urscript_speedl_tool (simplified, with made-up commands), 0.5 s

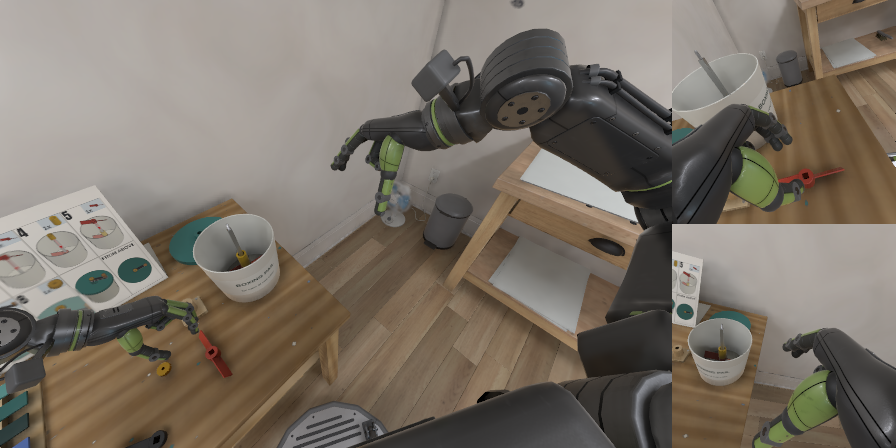R 37 227 313, -38 92 -10, -51 -12 85, 96, tips 15 -12 123, 24 105 124, 6 106 125, -10 40 66, -22 39 59. L -311 492 161, 35 93 -13, -57 10 -81, 43, tips 15 -18 124, 24 -76 125, 7 -76 125, -10 -40 66, -21 -39 60. Base. Camera 623, 0 71 70, 100 0 0

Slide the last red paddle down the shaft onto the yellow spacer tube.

right: speedl(in_tool([0.001, -0.001, 0.000, 0.00, 0.00, 0.00]), a=5)
right: rq_move(0)
right: set_thumb([0.000, 0.000, 0.000])
right: set_index([0.000, 0.000, 0.000])
right: set_middle([0.000, 0.000, 0.000])
right: set_ring([0.000, 0.000, 0.000])
right: set_little([0.000, 0.000, 0.000])
left: speedl(in_tool([-0.031, 0.011, 0.087, -0.04, 0.01, 0.12]), a=5)
left: rq_move(141)
left: set_thumb([0.000, 0.000, 0.000])
left: set_index([0.000, 0.000, 0.000])
left: set_middle([0.000, 0.000, 0.000])
left: set_ring([0.000, 0.000, 0.000])
left: set_little([0.000, 0.000, 0.000])
set_base([0.000, 0.000, 0.000])
